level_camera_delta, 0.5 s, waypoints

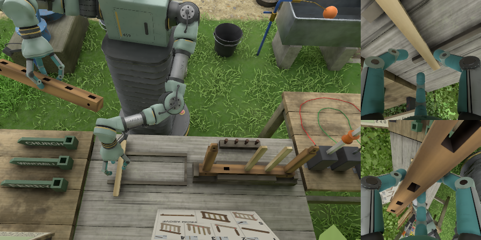R -441 679 554, 12 87 -48, 35 42 84, 44, tips 0 -36 147, 23 14 145, -22 14 145. L -256 1035 368, 0 96 -29, 100 -1 -2, 52, tips 0 34 147, 29 -17 147, -29 -17 147. Base. Camera 1849, 2 86 51, 100 -3 0

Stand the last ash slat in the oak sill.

R500499500500500500485t500518494i498489497m501488497 L500546501500500501482t500488500i489506500m510506500 B500500500
